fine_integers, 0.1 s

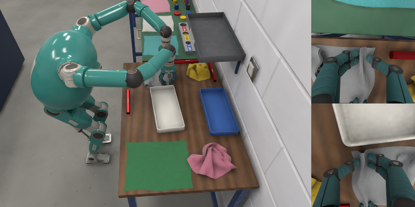R 591 -97 15, 0 0 -100, -100 -1 0, 16, tips 0 -16 142, 12 17 145, -12 18 145. L 589 100 15, 0 1 -100, 100 0 0, 16, tips 0 16 142, 12 -17 144, -12 -17 144. Base. Camera 460 -1210 1045, 3 68 -74, 100 -6 -1
59077,-9662,1521,22299,-22067,34,1605,0,-1556,14235,1151,1748,14454,-1152,1770,14467,58902,10022,1487,-22227,-22119,-24,1585,0,1565,14214,1152,-1728,14438,-1152,-1733,14442,0,0,0

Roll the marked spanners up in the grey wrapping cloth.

58884,-9641,1524,22299,-22072,33,843,0,-1162,14189,1151,1301,14403,-1152,1394,14386,58699,9984,1493,-22222,-22132,-29,859,0,1225,14217,1151,-1376,14457,-1151,-1380,14460,2,-2,0
